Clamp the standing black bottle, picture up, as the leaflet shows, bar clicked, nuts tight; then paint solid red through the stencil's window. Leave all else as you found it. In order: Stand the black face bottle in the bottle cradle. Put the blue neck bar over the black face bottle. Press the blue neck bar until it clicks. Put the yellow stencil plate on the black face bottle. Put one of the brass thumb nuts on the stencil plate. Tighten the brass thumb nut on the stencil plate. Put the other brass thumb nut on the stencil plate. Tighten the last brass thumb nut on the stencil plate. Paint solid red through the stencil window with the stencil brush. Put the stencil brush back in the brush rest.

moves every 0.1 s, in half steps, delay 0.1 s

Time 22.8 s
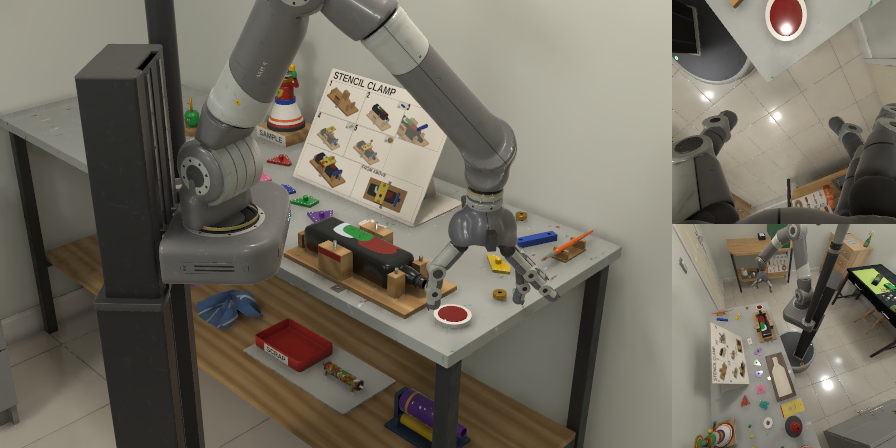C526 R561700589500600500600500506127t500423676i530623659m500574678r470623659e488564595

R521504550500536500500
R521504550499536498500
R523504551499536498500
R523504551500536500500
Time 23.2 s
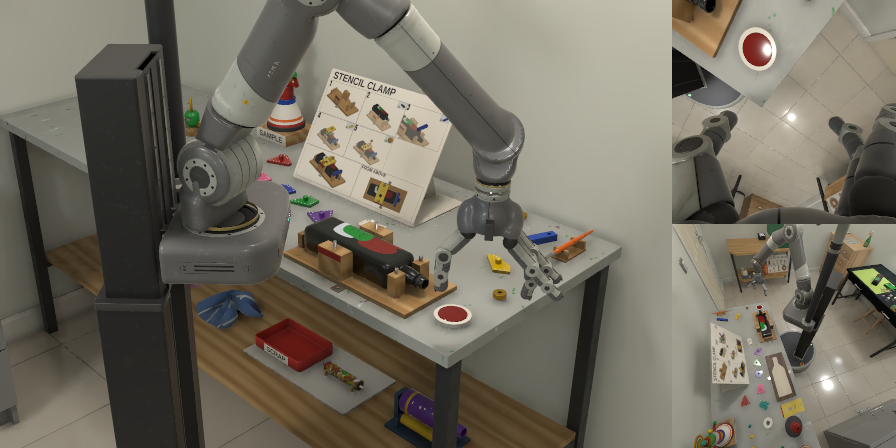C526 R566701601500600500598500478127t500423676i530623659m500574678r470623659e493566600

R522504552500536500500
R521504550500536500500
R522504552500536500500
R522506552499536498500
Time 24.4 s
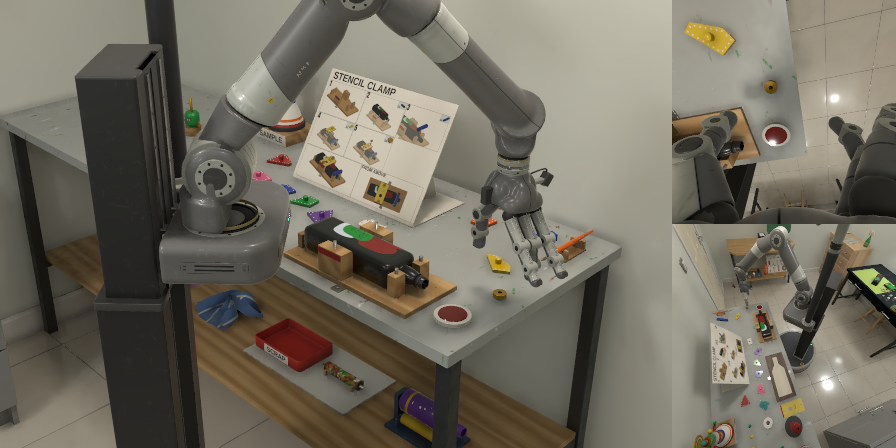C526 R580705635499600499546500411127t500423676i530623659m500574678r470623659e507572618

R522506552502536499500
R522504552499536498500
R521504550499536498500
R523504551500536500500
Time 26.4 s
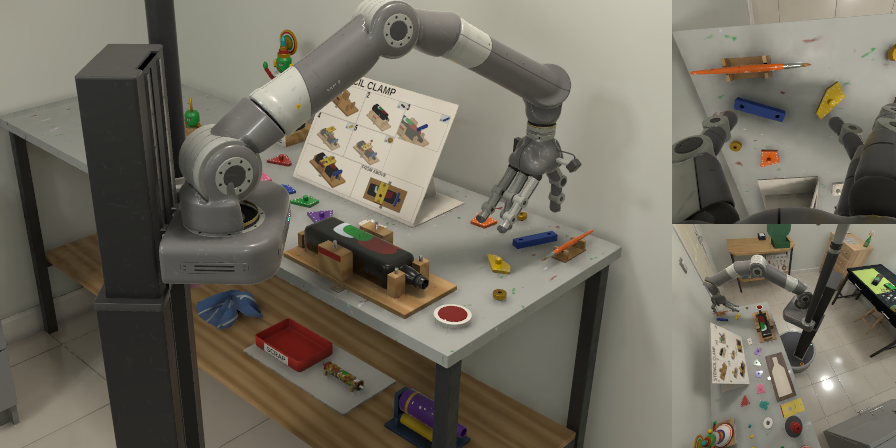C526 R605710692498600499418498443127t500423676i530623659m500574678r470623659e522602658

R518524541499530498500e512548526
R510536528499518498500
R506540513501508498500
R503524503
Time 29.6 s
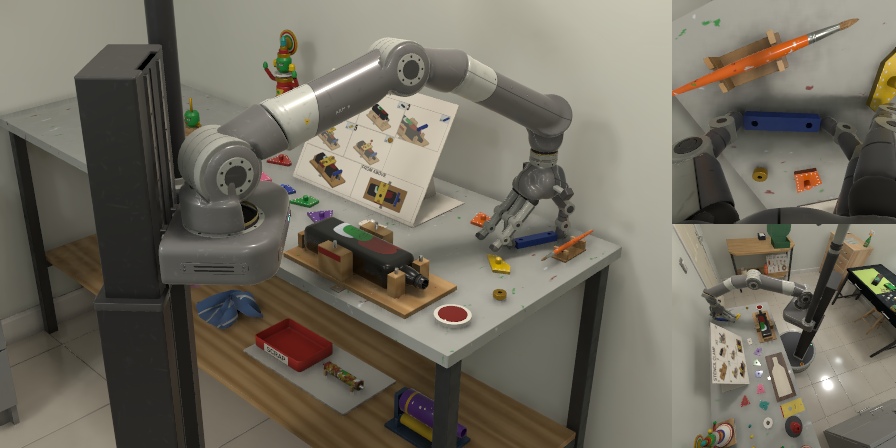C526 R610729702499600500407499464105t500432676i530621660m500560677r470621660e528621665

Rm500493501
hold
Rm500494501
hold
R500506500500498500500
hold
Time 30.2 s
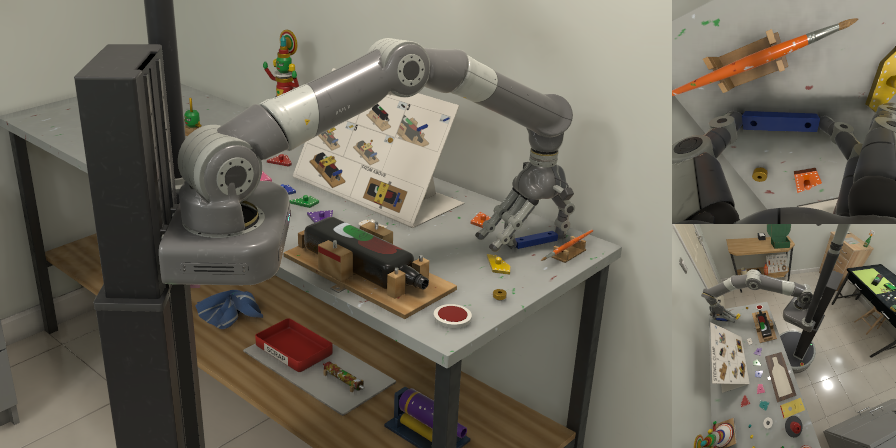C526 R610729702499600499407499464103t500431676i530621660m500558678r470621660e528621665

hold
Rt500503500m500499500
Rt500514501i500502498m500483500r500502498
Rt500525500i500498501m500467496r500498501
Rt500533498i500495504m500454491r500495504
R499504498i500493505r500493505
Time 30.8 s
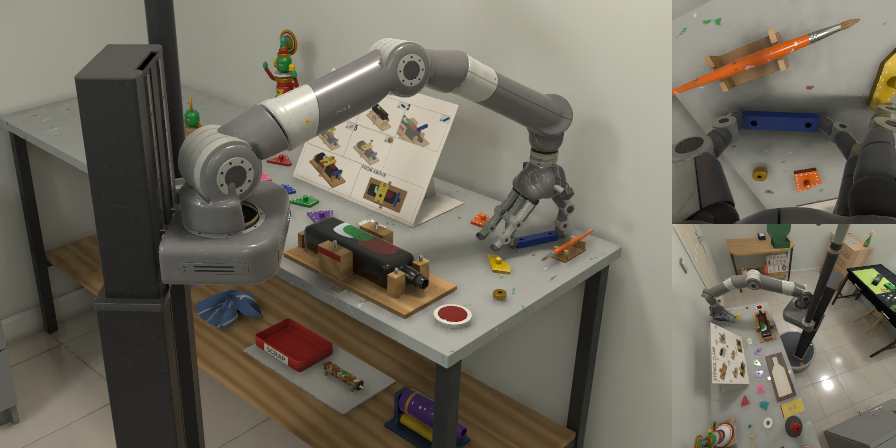C526 R610729702499600500407499463098t500434676i530619662m500556678r470619662e528621665

R498484499t500533497i500495504m500454490r500495504
R493462496i500497502r500497502
R472450490500496500500
R444458479500492500500
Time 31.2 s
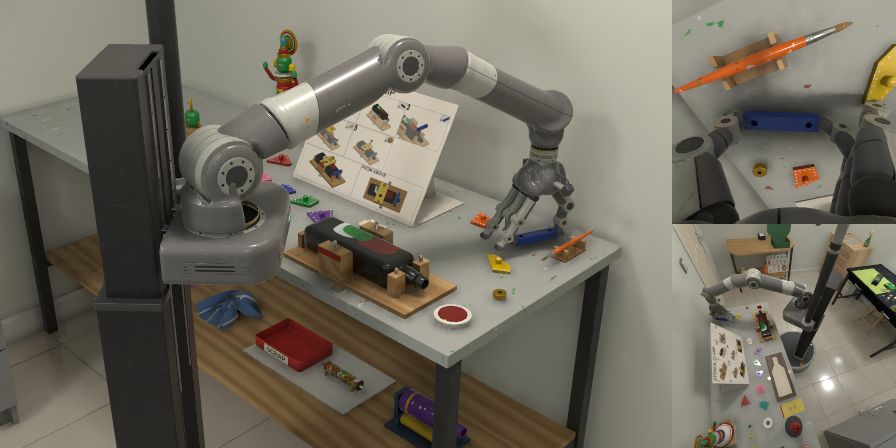C526 R610726702499600500407499463097t500436676i530608670m500556678r470608670e527618665

R421468473500490500500i500501499r500501499
R407474469498490501500
R403474462499488502500
R405474455499488502500e450416465
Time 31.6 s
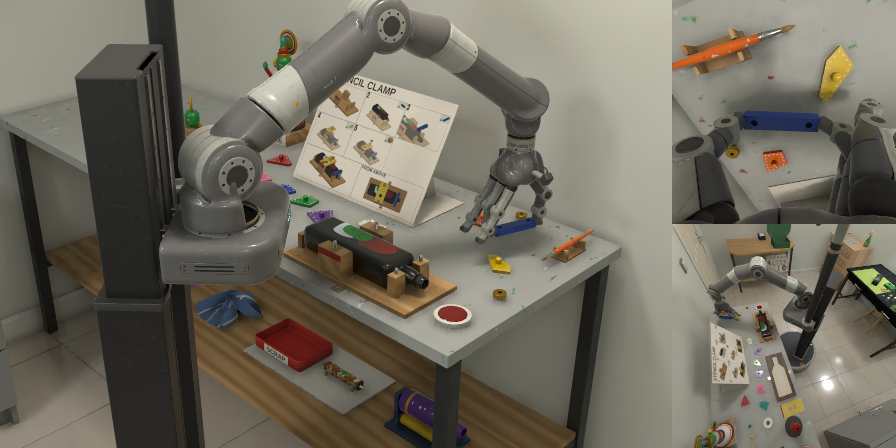C526 R594718696500600500410500457096t500436675i530604673m500556678r470604673e517597662

R408472448499488502500e449422461
R410472443499488502500
R415472437499488502500
R418470434499488502500
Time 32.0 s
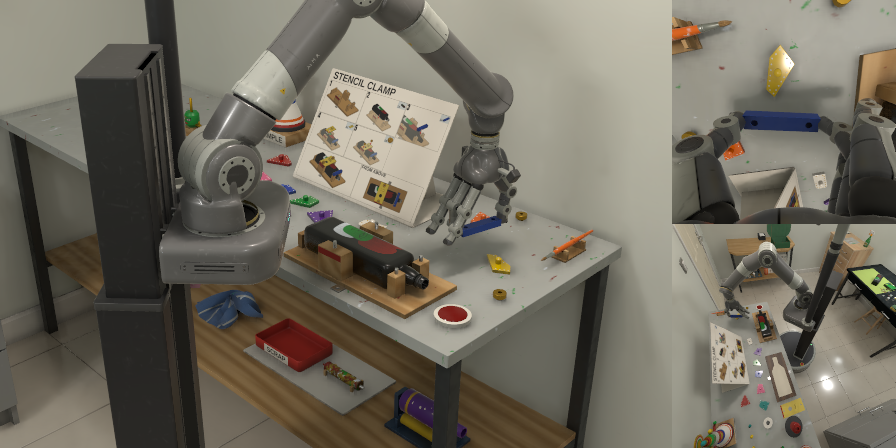C526 R573712685500600500414500448096t500436675i530603673m500556678r470603673e505579654

R419472430499488502500
R421474429499488502500
R424478426499488502500
R426482424499488502500
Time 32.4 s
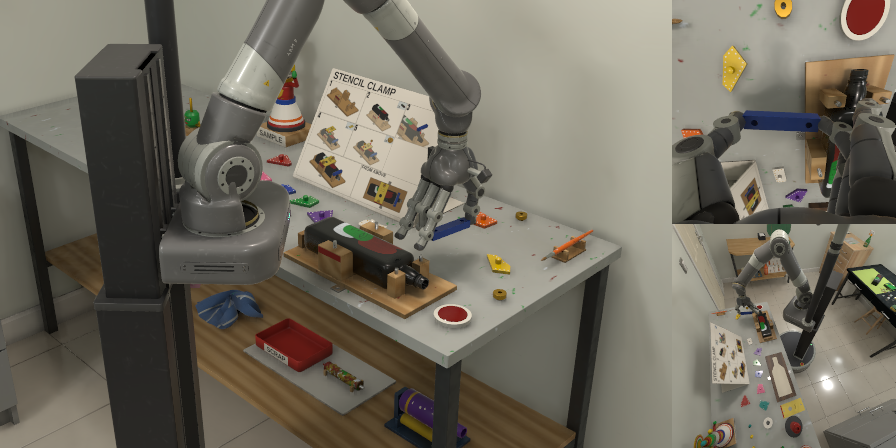C526 R555706670500600500420500440096t500436675i530603673m500556678r470603673e491567643

R429486423499488502500
R435490427499488502500
R452498443499492502500
R470504463499496502500
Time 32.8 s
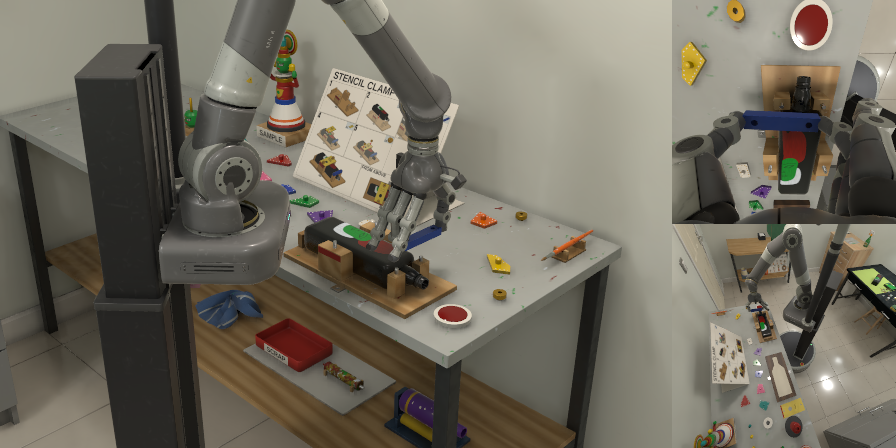C526 R539703653500600500426500433096t500436675i530603673m500556678r470603673e479559633

R487506483
hold
R500500500498500501500
hold
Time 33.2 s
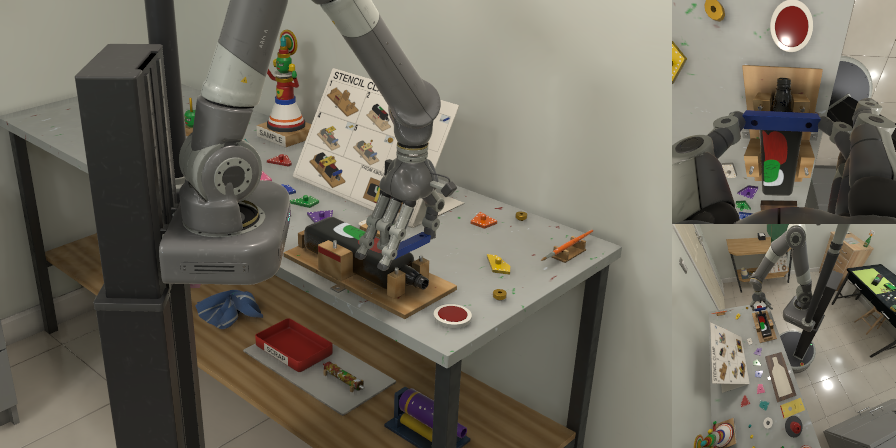C526 R535704648499600499427499431096t500436675i530603673m500556678r470603673e476558630

hold
R502516499500498500500
R501534498
R501538498500498500500
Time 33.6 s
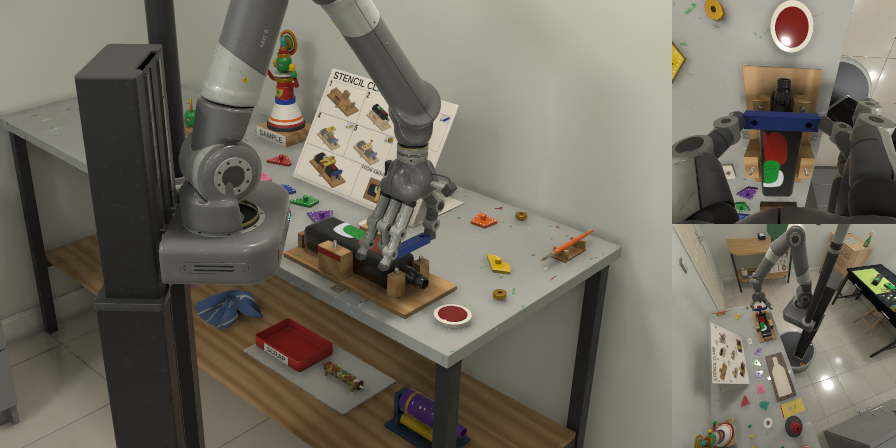C526 R535705648499600499428498431096t500436675i530603673m500556678r470603673e477558631

R502530499
R500524500
R500522500
hold
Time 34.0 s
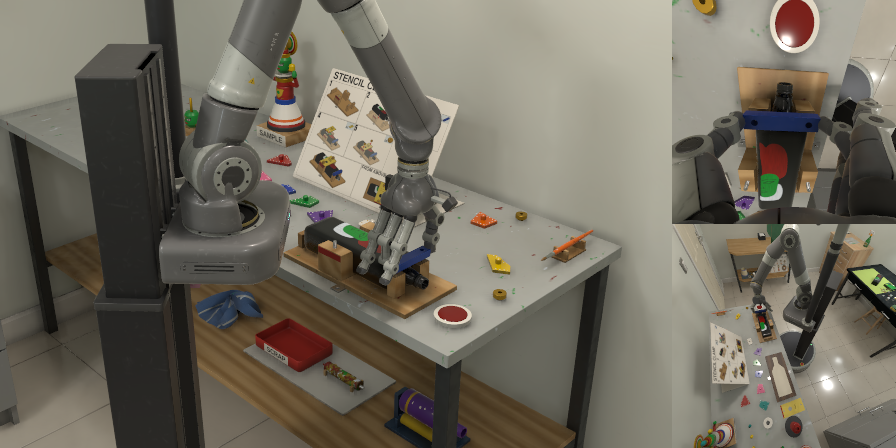C526 R535712648499600499428498430096t500436675i530603673m500556678r470603673e484561634

R499502498
R499500498
hold
Rt500524499i500504498m500465495r500504498
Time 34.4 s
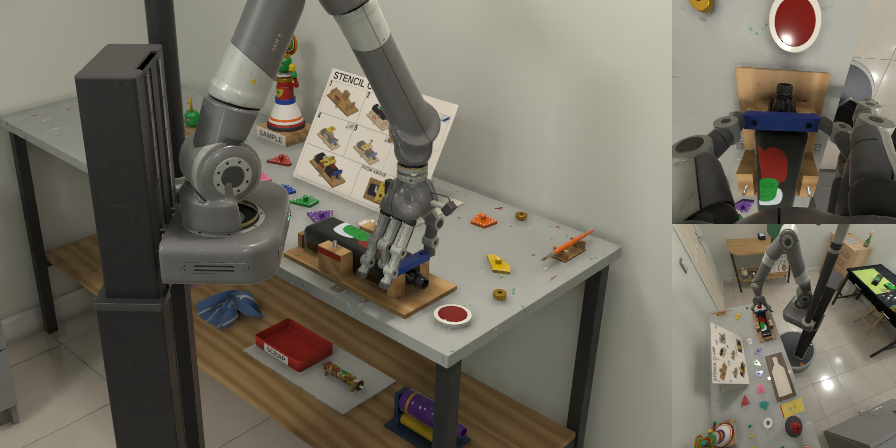C526 R535714648499600499429499430096t500436675i530603673m500556678r470603673e485561634

Rt500508501i500501499m500488500r500501499
Rt500499500i500499500m500501500r500499500
Rt500498500i500499501m500502500r500499501
Rt500497500i500496502m500503500r500496502
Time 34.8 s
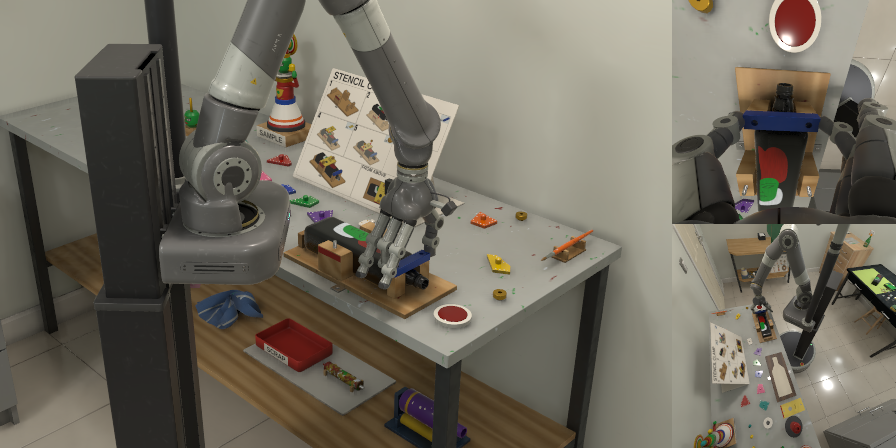C526 R535714648499600499428499430099t500435676i530603673m500557678r470603673e485561634

Rt500496500m500503500
Rt500494500i500511493m500508500r500511493
Rt500497500i500516490m500507500r500516490
Rt500501500i500518487m500504500r500518487
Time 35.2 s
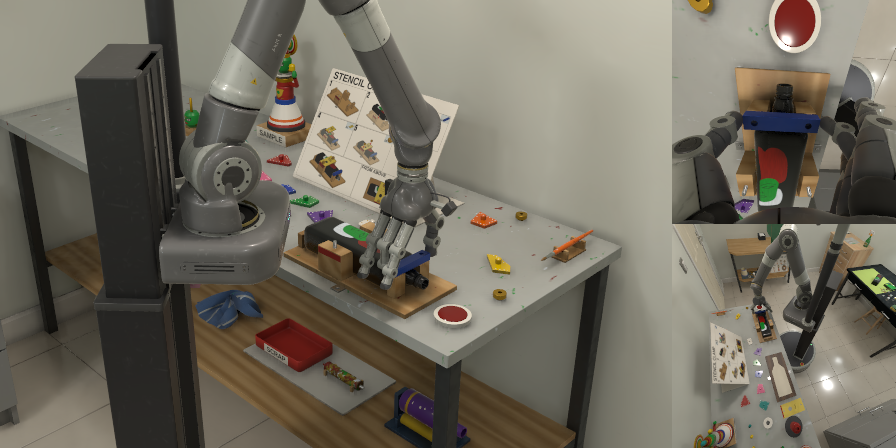C526 R535714648499600499428498430108t500431676i530603673m500562678r470603673e485561634

Ri500512491r500512491
Ri500509492r500509492
Ri500507493r500507493
R500498500
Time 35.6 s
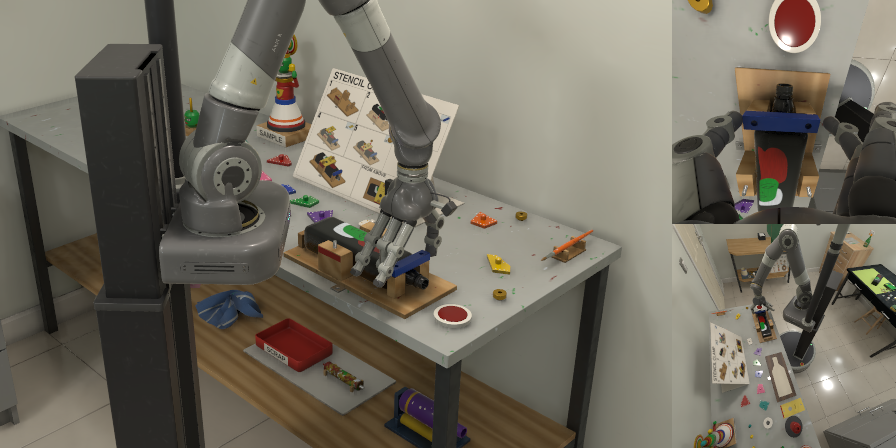C526 R535714648499600499428498430112t500431676i530620661m500566678r470620661e485561634

R500496500i500503498r500503498
R500490500
R500478500
R500470500
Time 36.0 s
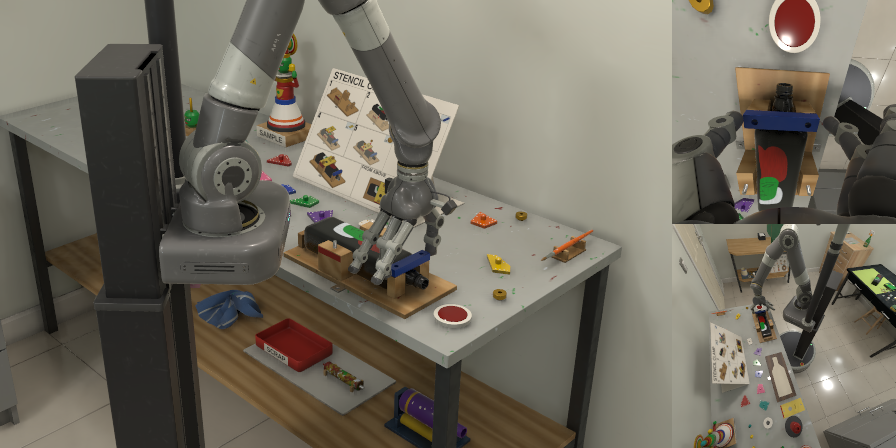C526 R535713648499600499428498430111t500432676i530625656m500566678r470625656e484561634

R500480500
hold
R500500500
hold
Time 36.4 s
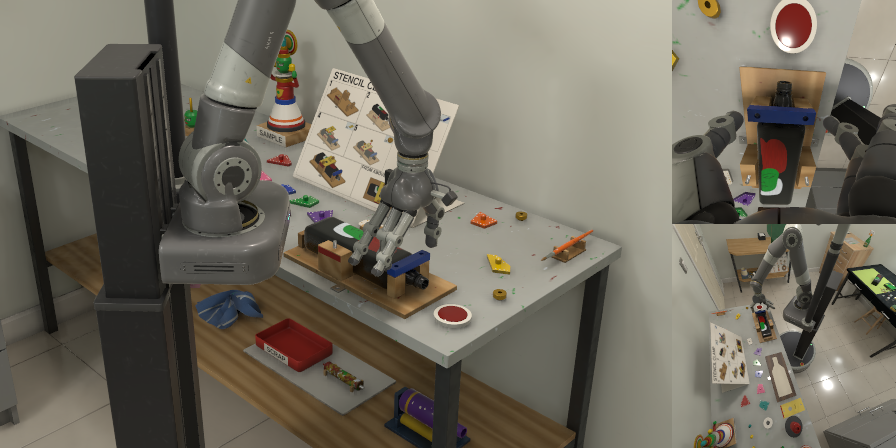C526 R535709648499600499428499430111t500432676i530625657m500566678r470625657e480559633

hold
hold
Rt500508500m500491500
R500498500t500512500m500488500
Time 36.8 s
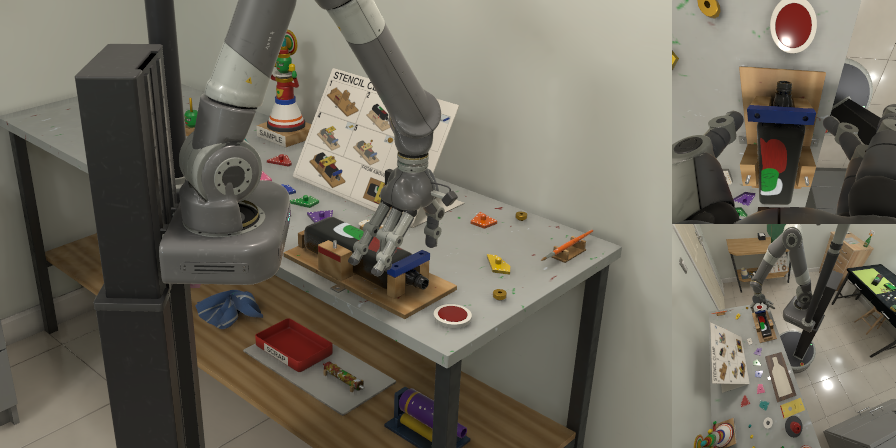C526 R535709648499600499428498430110t500432676i530625657m500566678r470625657e480559632

Rm500488500
R500498500t500508500m500488500
R500498500t500505500m500488500
Rt500505500m500489500
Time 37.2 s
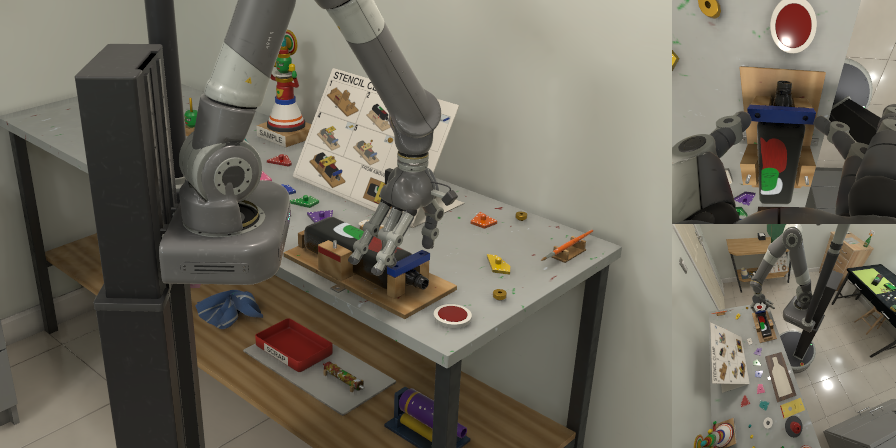C526 R535708648499600499428498430084t500443676i530625657m500550678r470625657e480559632

Rt500507500m500495500
Rt500511500m500497500
R500502500t500503500m500494499
Rt500511499i500497503m500480496r500497503
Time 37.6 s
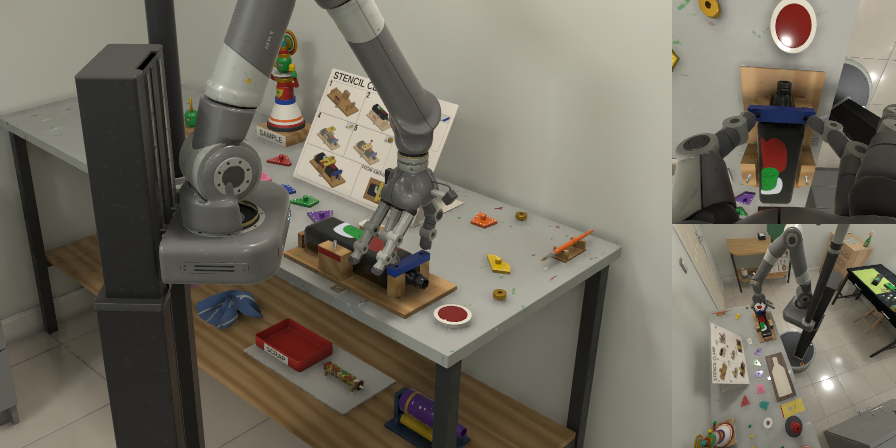C526 R535708648499600499428498430068t500451676i530625657m500543678r470625657e480559632

Rt500505500i500500499m500500501r500500499
Rt500510499i500499501m500493499r500499501
R500502500t500500501i500502498m500510502r500502498
hold
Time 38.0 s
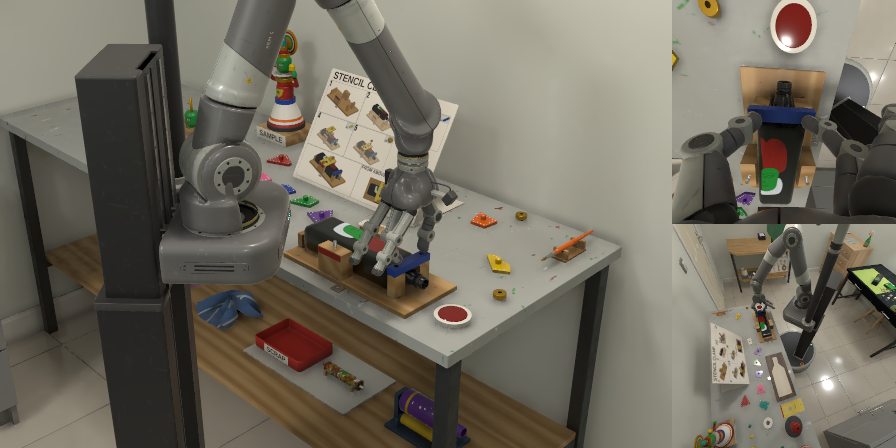C526 R535709648499600499428498430052t500458675i530624657m500534677r470624657e480559632

R500506500
R500512500t500499500i500502498r500503498
R500518500
R500524500i500504496r500502498
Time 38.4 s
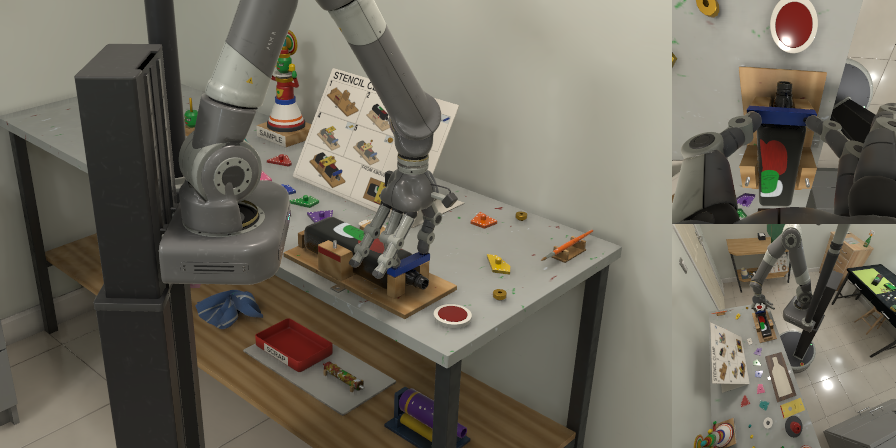C526 R535710648499600499428499430061t500457676i530622659m500541678r470623658e481560633

R499530498t500499500
R498536499
R498538499t500498501
Rt500499501i500503498m500500502
Rt500502501i500501499m500495501r500498502
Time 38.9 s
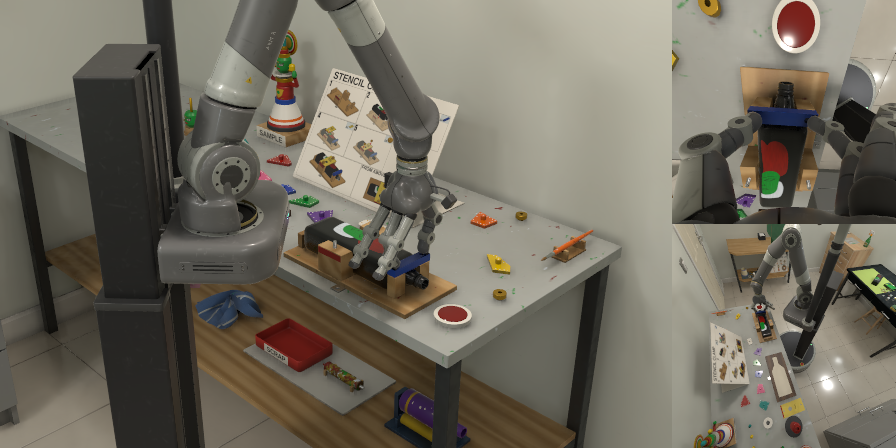C526 R535710648500600500428500430062t500458674i530622659m500543676r470625657e482560633

Rt500506500i500497502m500490500r500493506
Rt500508500i500493506m500485500r500493506
Ri500492506r500492506
R497532497m500486500r500494505
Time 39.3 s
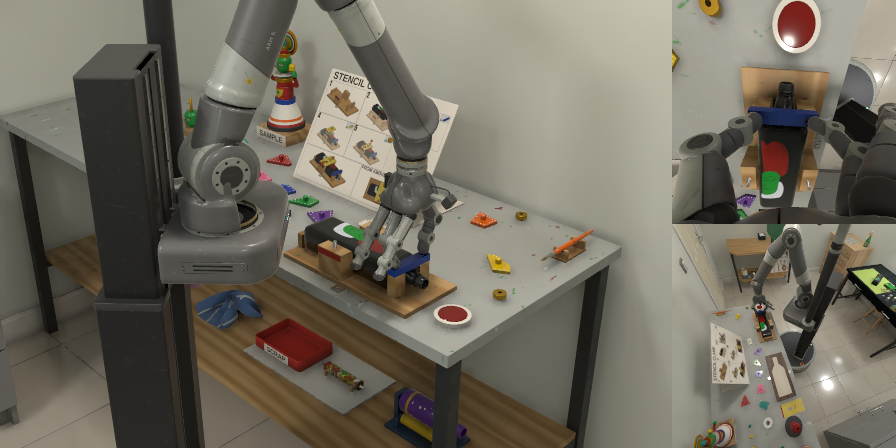C526 R536710648501600500429500430062t500458674i530620661m500543676r470620661e482560633

R497516497t500504501i500499501m500490501r500499501
R498492499t500497501i500506495m500499502r500505496
R494454502t500492501i500509492m500509502r500506495
R491420511501500504500t500491501i500508493m500512501
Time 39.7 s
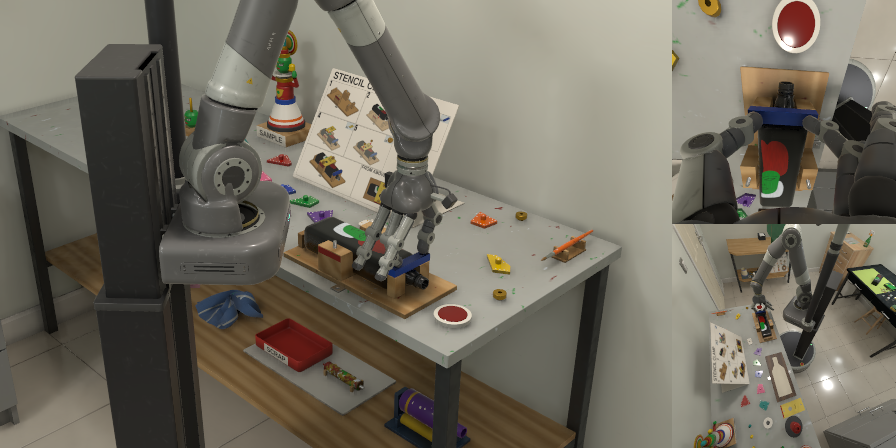C526 R535710648500600500428499430054t500459675i530617664m500536677r470616664e481560633

R477414530506502505500r500505496
R468424547509504508500m500503500r500505496
R461430557509504510500
R457432560509502510500
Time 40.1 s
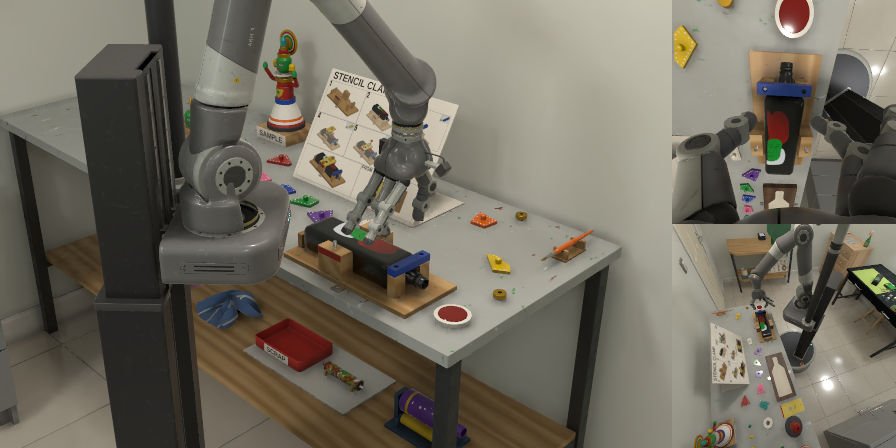C526 R531692654497600503427500431074t500451676i530625657m500548678r470622659e466555626

R458434562511502509500r500502498
R458434562512502511500
R458434562512504511500
R458434562514504511500r500503497
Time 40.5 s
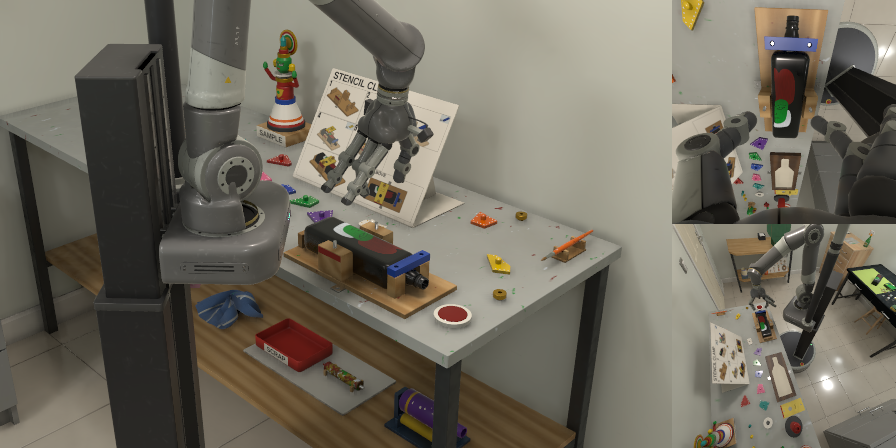C526 R521678668490599511426500433074t500450676i530625656m500548678r470623659e456553622

R455434561514502511500
R455434561512502511500
R457436560512504511500
R461440557511502509500
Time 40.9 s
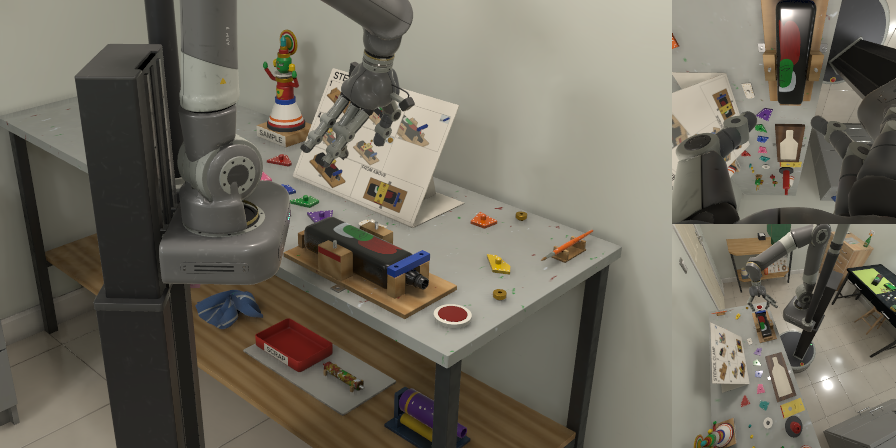C526 R511663681484597519424500435074t500450676i530625656m500548678r470622659e449553618

R467450545509502508500
R477464534506502507500
R489482518506500505500
hold
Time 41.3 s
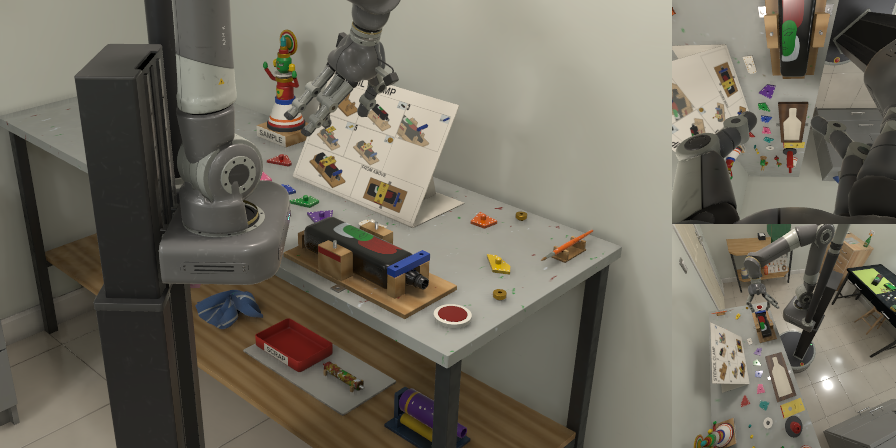C526 R504652692479595525423500436074t500450676i530625656m500548678r470622659e446553616

hold
hold
R500500500
hold
hold
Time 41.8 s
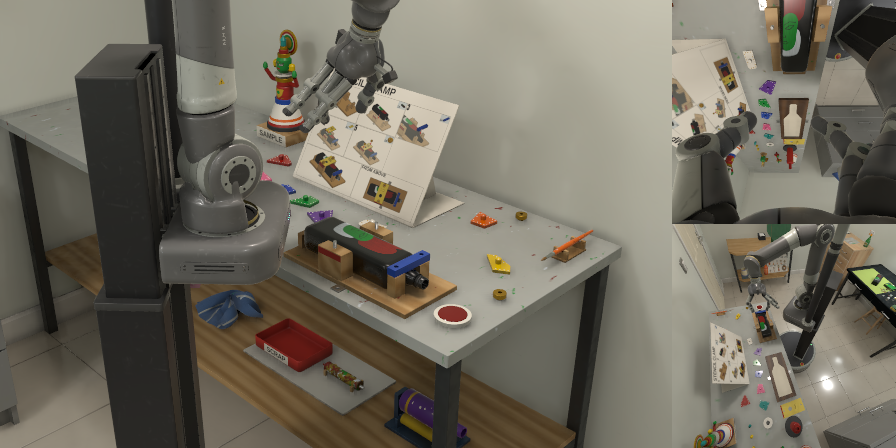C526 R504651693478594526423500436074t500450676i530625656m500548678r470622659e446553616

B500500503
B500500510
B500500519
B500500529
B500500539
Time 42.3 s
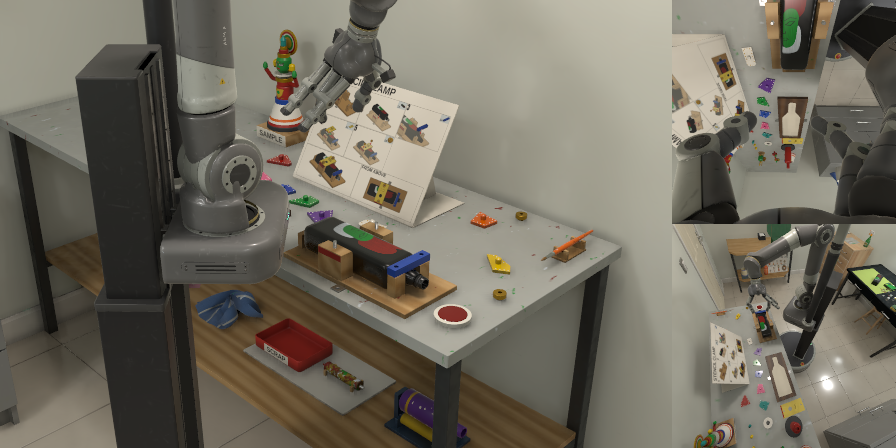C526 R501651695477594526425500434074t500450676i530625656m500548678r470622659e446553616

R498500501 B500500547
B500500555
B500500562
B500500568
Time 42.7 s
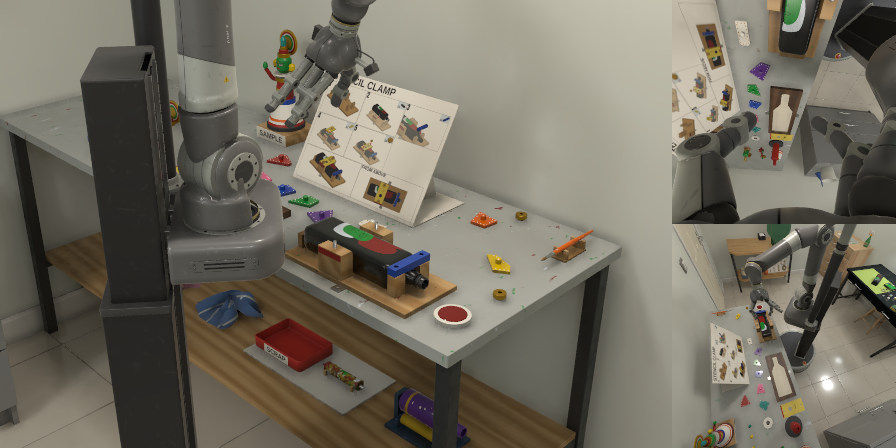C526 R490651703474594522435500424074t500450676i530625656m500548678r470622659e446553618

B500500572
R498500501 B500500575
B500500577
R500500500 B500500579
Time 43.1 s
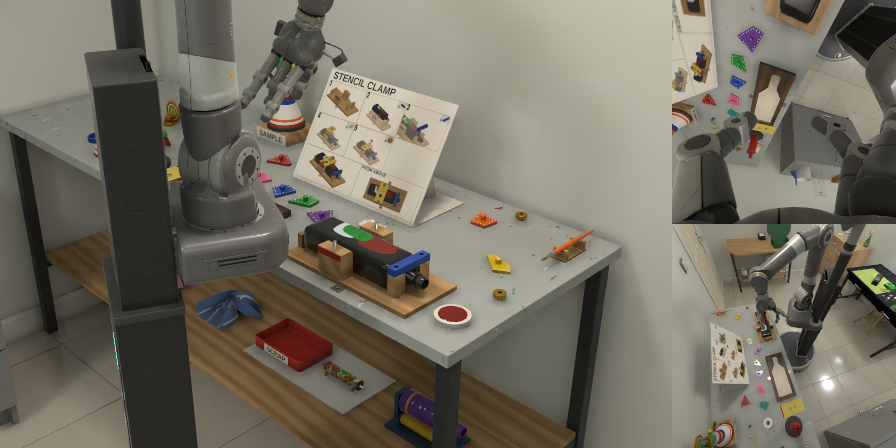C526 R470651714470594516453500412074t500450676i530625656m500548678r470622659e446553621

B500500578
B500500576
B500500573
B500500569
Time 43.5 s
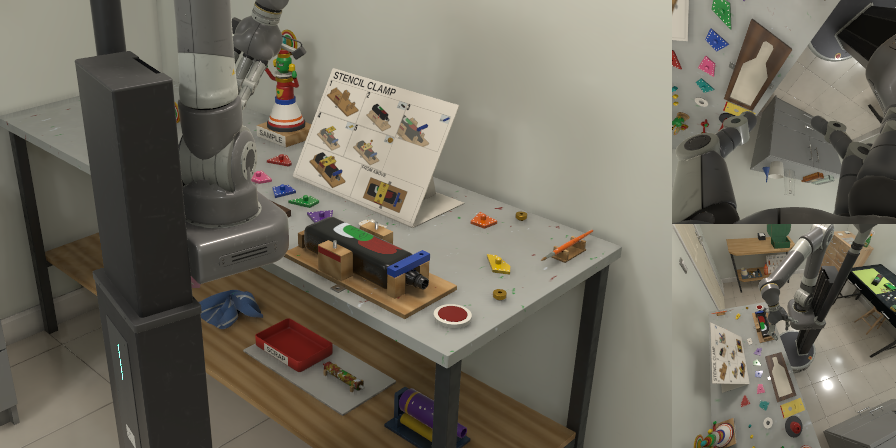C526 R446651720467594508476500403074t500450676i530625656m500548678r470622659e445553624

B500500563
B500500557
B500500549
B500500541
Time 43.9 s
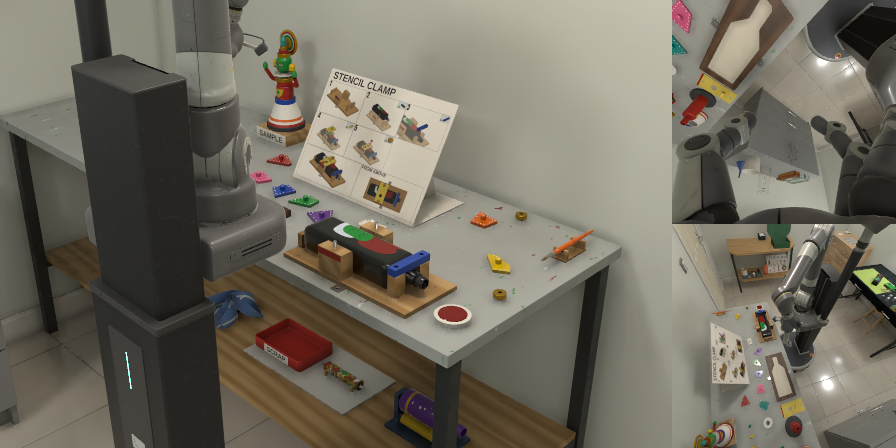C526 R425651720466594502495500400074t500450676i530625656m500548678r470622659e444553626

B500500531
R502500501 B500500522
B500500512
hold
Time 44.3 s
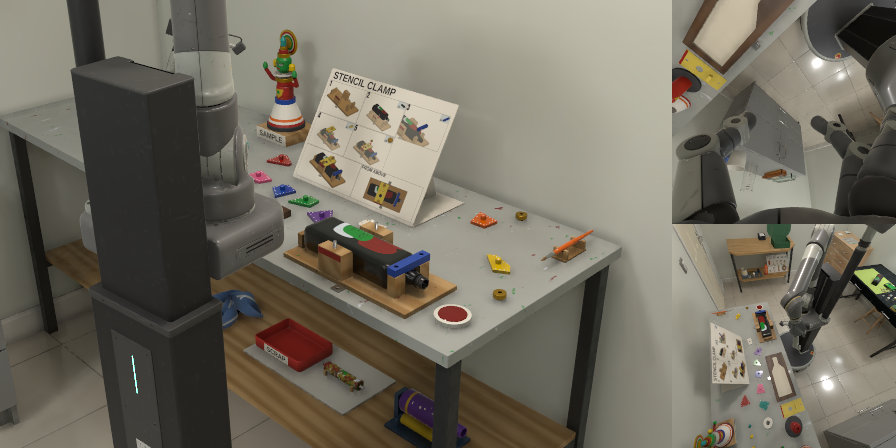C526 R415651719466594498506500400074t500450676i530625656m500548678r470622659e443553627

R502500499
hold
hold
hold
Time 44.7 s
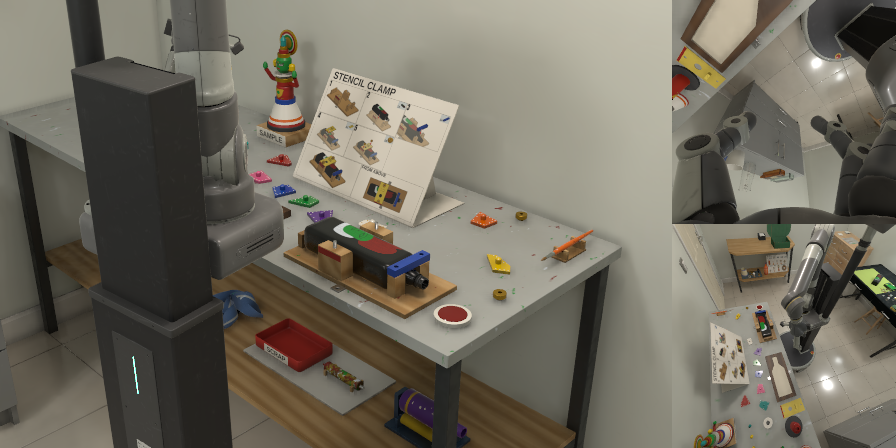C526 R415651719466594498506500400074t500450676i530625656m500548678r470622659e443553627

R492512515501496498500t500505500m500495500r500502498
R482526532503492495500
R474542553505486494500t500505500m500495500
R467550566508482491500t500505500m500495500r500503497
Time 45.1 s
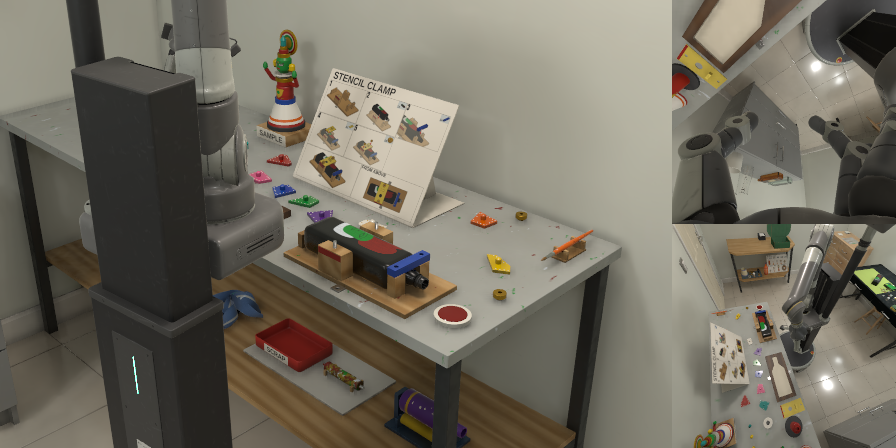C526 R412655724468595498511501401067t500454676i530625656m500544678r470621660e443553632

R463556571507482490500t500505500m500495500
R459558574508480491500i500499501m500495499r500503497
R460560576508480491500t500511498i500494505m500484497r500500499
R462558576507480490500t500503499i500499501m500495499r500504496
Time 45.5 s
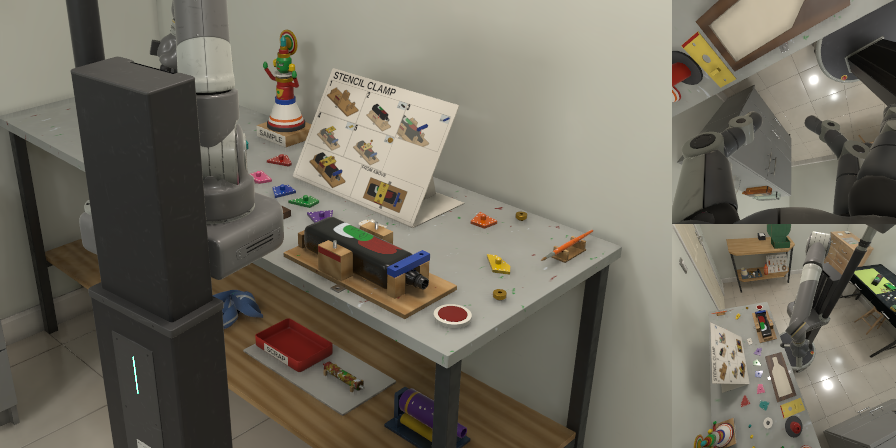C526 R404668740475597497526504404056t500458676i530624657m500538677r470620661e440556653

R461558574507480490500t500499500i500501499m500503501r500503497
R459558574508480491500r500507494
R460558576508480491500
R462558576507480490500r500505496
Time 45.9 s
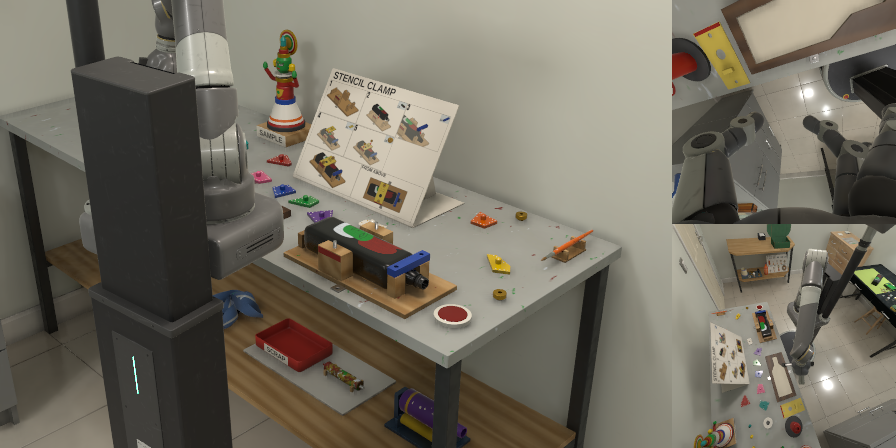C526 R396681756483598498541505409054t500460676i530624657m500537678r470621661e435564674

R462558576507480490500r500503497
R462558576505480490500r500501499
R462560576505480490500
R462560576505480490500
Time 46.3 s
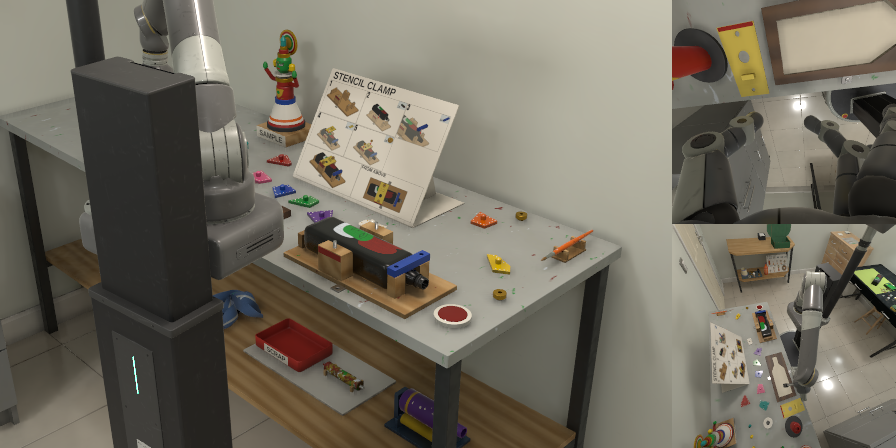C526 R387694773491600498556503417055t500459676i530624657m500538678r470624657e427577692

R465560573505480490500
R467560566504482493500
R473552552503486495500
R484538536503490495500
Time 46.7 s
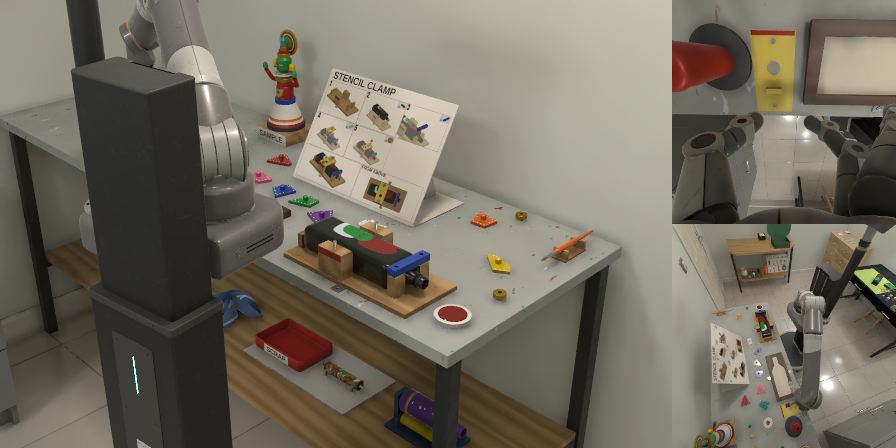C526 R380708788498600498567500426055t500459676i530624657m500538678r470625657e418595706

R493518519
hold
R502500499
hold
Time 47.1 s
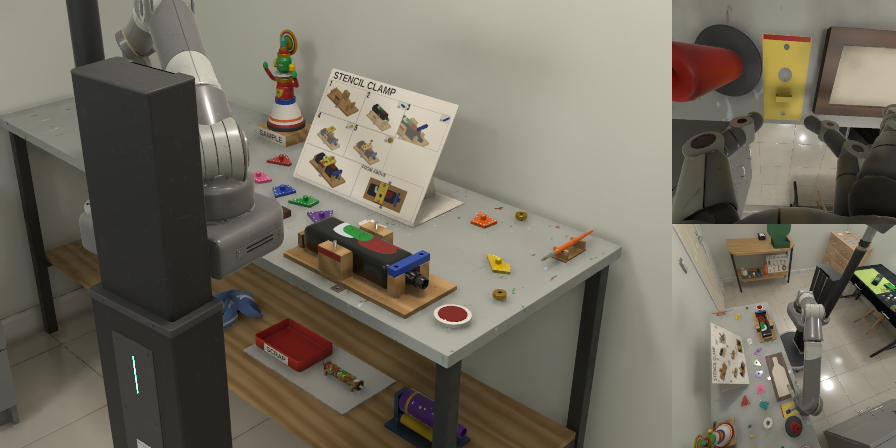C526 R378711792500600499570500428055t500459676i530624657m500538678r470625657e415602710

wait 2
R500498500
hold
R498498501
hold
